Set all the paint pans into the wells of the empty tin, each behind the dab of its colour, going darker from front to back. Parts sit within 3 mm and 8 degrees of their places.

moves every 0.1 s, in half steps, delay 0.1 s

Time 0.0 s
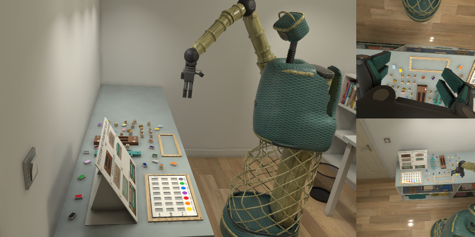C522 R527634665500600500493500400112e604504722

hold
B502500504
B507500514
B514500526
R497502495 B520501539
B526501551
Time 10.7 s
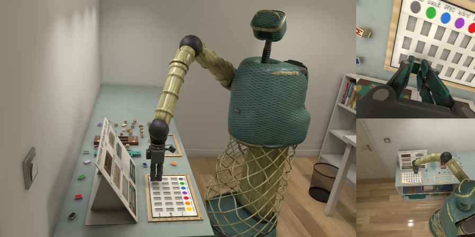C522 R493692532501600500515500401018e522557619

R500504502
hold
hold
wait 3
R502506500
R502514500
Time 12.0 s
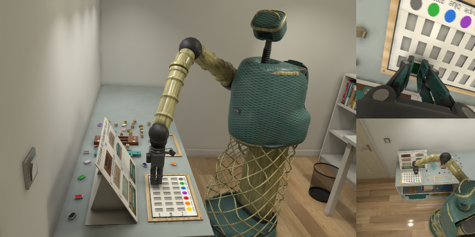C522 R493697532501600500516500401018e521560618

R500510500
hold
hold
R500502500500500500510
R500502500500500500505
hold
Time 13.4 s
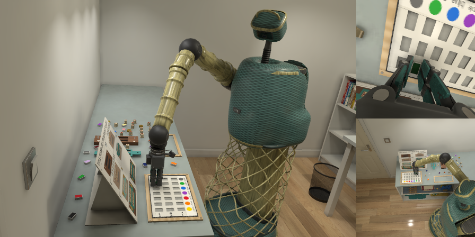C522 R493698532500600500516500401023e521560617

R500468502500504500511
R499460508500514500500
R495456515500526500500
R488452530502540500500e512458521
R484456544502550498500e514454525
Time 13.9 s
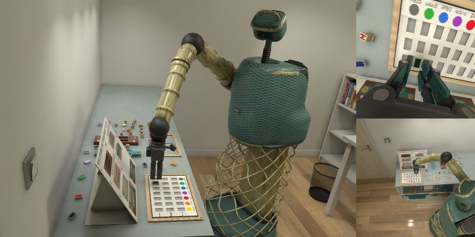C522 R492689534500600500505500400023e524553620

R478466553500554500500e516454523
R475478558500556500500e514458521
R474488562500556500500
R474494564502554500500
R473500566502556500500
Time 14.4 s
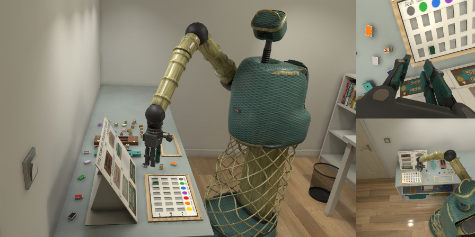C522 R486681548500600500456500410034e528541626

R474502562500554500500
R476508561500552500500
R477514557500550500500
R481520545502542500500
R485526536502534500500e494508499
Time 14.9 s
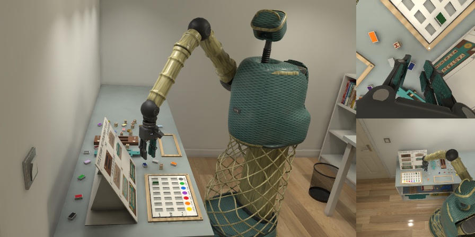C522 R479682566500600499417500444034e530536629

R492530523500520500500e488514500
R495528513500508500500e489514496
R497522506e493512493
R500516500
R502510498
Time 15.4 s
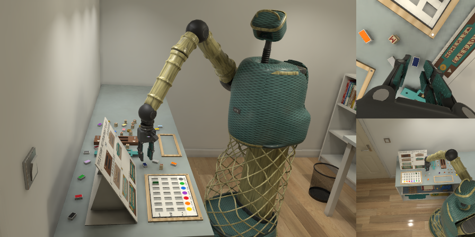C522 R476690571500600500409500459034e528539628

R500504500
hold
hold
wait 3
R502514500500500500493
R502526498500498500500
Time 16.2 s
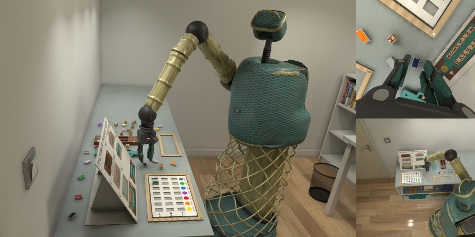C522 R476691571500600500409500459034e528540627

R500532498
R500530500
R502522500
R500510500
R500504500
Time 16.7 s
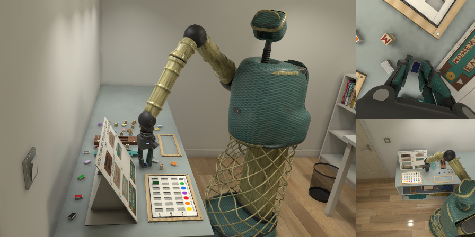C522 R476698571500600500409500458027e526545625

hold
R500500500500500500473
hold
hold
hold
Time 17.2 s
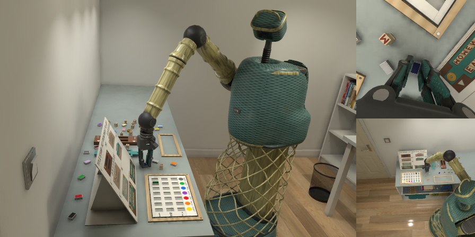C522 R476699571500600500409500458019e526545624

hold
hold
R502492500
R502482500
R500470498
R501462494500496500500
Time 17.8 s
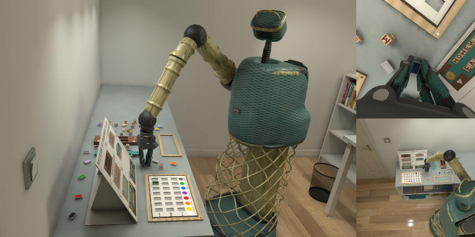C522 R476697571500600500409500458018e526544625

R505454487500484500500
R511450476500470500500
R516450456500458498500e501484514
R522456439500450498500e497494507
R526470426500446500500e497506495
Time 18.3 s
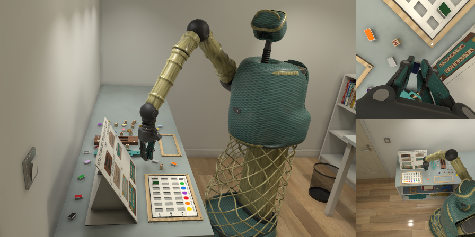C522 R479684563500600500423500436018e529538628

R529482422500446500500e496518487
R532492418500444500500e494528480
R530498418498444500500
R527506420498446500500
R529512422498446500500
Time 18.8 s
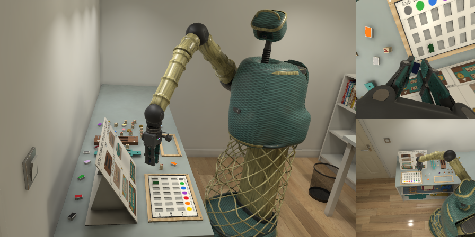C522 R487680542500600501466501406018e527546623

R527520430500450500500e473554483
R522526437500454500500e466558487
R513534452498460500500e476554485
R512540468498468500500e487544483
R510538481498480502500e490534486
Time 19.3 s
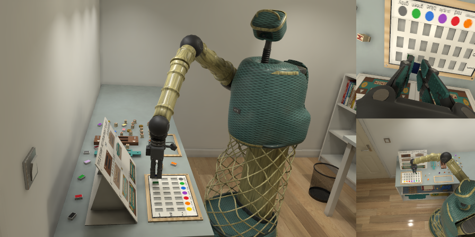C522 R493686526501600501506501400018e522558618

R504532491498492502500e496522489
R500524498
R500516500
R500508500
R502504500
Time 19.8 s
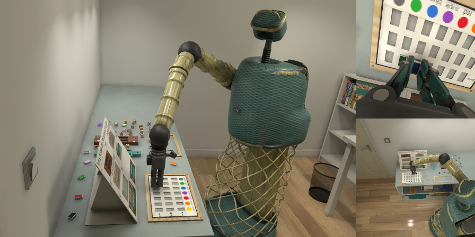C522 R494694523500600500515500401018e521564615

hold
hold
R500500500
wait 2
R500504500
R500508500
R500510500
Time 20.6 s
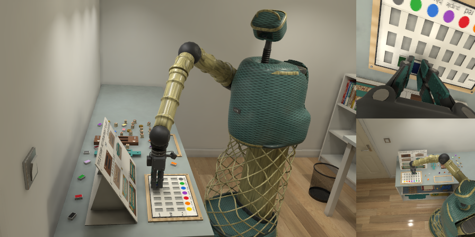C522 R494695523500600500515500401018e521565615

R500510500
R500510500
R500510500
hold
hold
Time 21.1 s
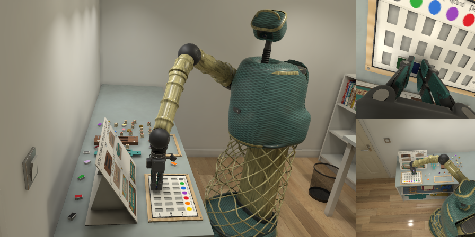C522 R494698523500600500515500401018e520567614

R500502500500500500510
R500502500500500500505
hold
hold
hold
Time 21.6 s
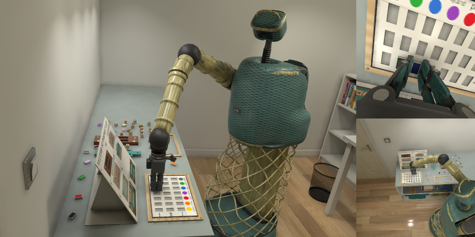C522 R494698523500600500515500401023e520567614

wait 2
R502492500
R502484500
R500470502
R499460508500500500511
R498450522500504500500
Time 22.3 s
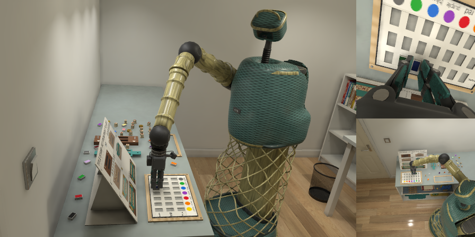C522 R494694523500600500515500401023e521564615

R497444538500510500500
R492448566500514500500e492436551
R487460589500516498500
R484474609500516498500
R484486617502518500500
